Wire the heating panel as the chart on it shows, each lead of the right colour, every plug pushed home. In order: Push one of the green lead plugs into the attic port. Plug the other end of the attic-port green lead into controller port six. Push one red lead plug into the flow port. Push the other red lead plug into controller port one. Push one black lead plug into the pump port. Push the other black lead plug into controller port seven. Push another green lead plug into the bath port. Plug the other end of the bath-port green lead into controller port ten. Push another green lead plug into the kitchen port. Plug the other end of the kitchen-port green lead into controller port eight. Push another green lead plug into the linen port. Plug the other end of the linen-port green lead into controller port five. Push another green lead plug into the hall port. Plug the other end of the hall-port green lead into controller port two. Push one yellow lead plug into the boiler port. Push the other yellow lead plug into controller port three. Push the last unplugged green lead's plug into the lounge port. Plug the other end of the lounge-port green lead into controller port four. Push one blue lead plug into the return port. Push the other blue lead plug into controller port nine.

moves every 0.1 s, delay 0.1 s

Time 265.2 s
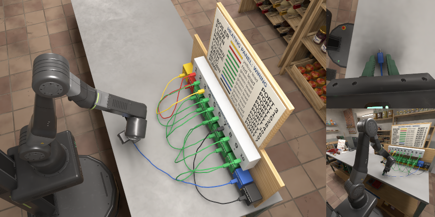C559 R461793395477591534583500556026e420664381

hold
hold
R499499500500501500474
hold
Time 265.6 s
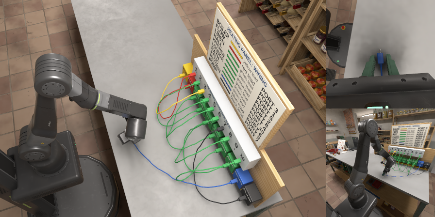C559 R461794395477591534583500556026e420664381

hold
hold
hold
hold
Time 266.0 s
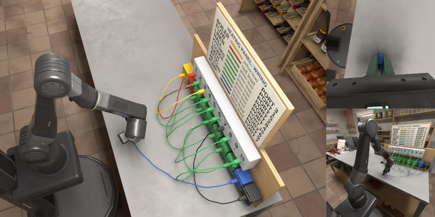C559 R461794395477591534583500555013e420664381

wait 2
R500486500500501499500
R500471500500502499500
R500455499500504500500
R503447497500507500500
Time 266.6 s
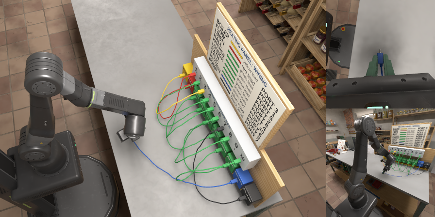C559 R462779395480591535586500551013e411659379

R516449490500514500500
R530458483501522501500
R540469477501527501500
R545477474500529500500
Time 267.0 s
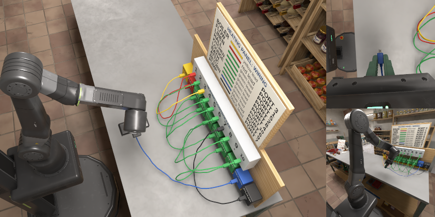C559 R475762387492591540598500520013e403657374

R546480473500530500500
R546480472500530500500
R546481472500530499500
R546481472499530499500
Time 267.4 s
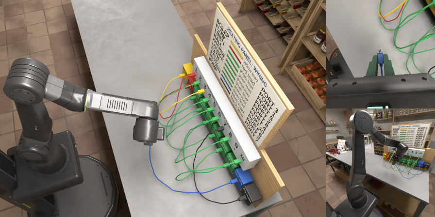C559 R493755376508591540598500480013e408658371

R545480472499529500500
R545480472500529500500
R545480471500530499500
R545480471500530499500
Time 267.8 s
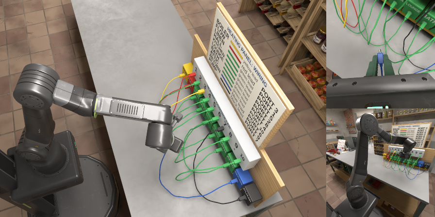C559 R516745362526591531576501435013e415661368

R545480471500530499500
R545481471499530499500
R548484475499528500500
R551490482500524500500
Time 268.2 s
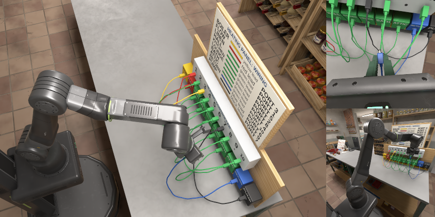C559 R537738350536592518542501409013e426667366

R548500495500515499500
R541508506499506499500
R531509510
R521507509500500499500
